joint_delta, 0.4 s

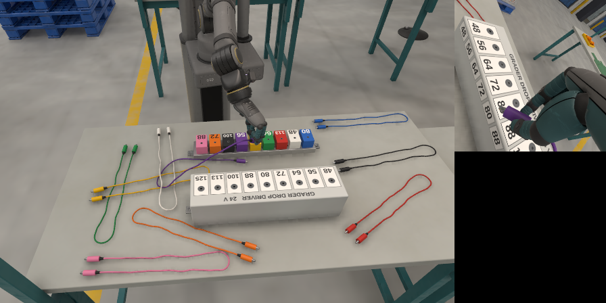R joints 1 43 -10 68 38 39 -53, 660 -13 194, 4 -2 -100, 92 39 3, 3, tips 15 29 104, 13 50 105, 6 38 53. Torso joints 584. Base. Camera 1208 -214 748, -68 16 -72, 24 97 -1

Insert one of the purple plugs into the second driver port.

R396539468421393447478497t501512496i502488496m500500500
